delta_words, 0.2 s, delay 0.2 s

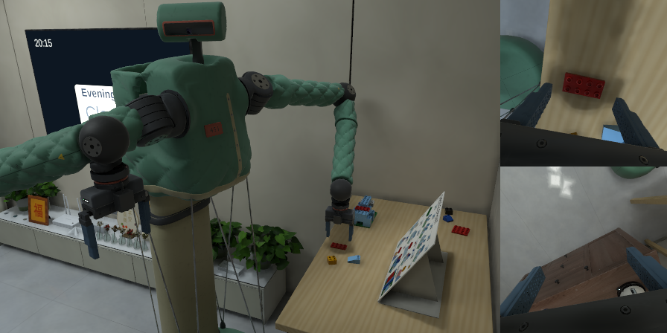R -275 433 759, 0 100 0, 65 0 76, 110. L 334 916 1571, 0 100 1, 91 0 -42, 82. Base. Camera 970, -1 35 94, 100 4 0

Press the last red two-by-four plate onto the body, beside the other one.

R left 1 away 1 tipaway 0 L left 1 down 2 near 1 tipaway 0 B500500500
